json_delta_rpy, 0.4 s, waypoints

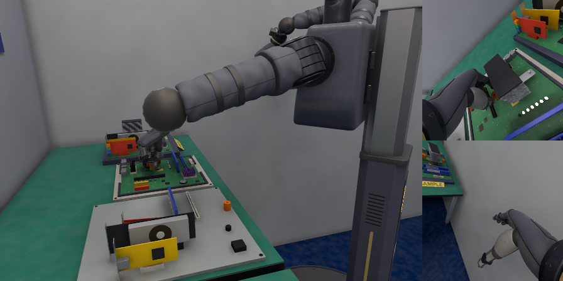R 460 -353 293, 0 0 -100, 100 0 0, 96, tips 15 -12 123, 21 106 124, 4 106 125, -13 107 122, -28 104 102. L 519 313 42, 1 0 -100, -68 -73 0, 0, tips 4 -40 124, 26 -59 127, 6 -45 70, -10 -41 63, -22 -41 56. Base. Camera -202 921 388, 59 -76 -29, -80 -60 -3

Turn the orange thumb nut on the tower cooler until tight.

{"right": {"position": {"x": 0.1, "y": -0.2, "z": -0.1}}, "left": {"position": {"x": -0.2, "y": -1.0, "z": -0.6}, "rotation": {"roll": -0.1, "pitch": 0.1, "yaw": -0.1}, "grip": 0.10, "thumb": {"thumb_x": 8.6, "thumb_y": 10.1, "thumb_z": 0.5}, "index": {"index_x": -7.7, "index_y": -6.2, "index_z": -1.4}, "middle": {"middle_x": 0.0, "middle_y": 0.0, "middle_z": 0.1}, "ring": {"ring_x": 0.0, "ring_y": 0.0, "ring_z": -0.3}, "little": {"little_x": 0.7, "little_y": -0.1, "little_z": -0.9}}}
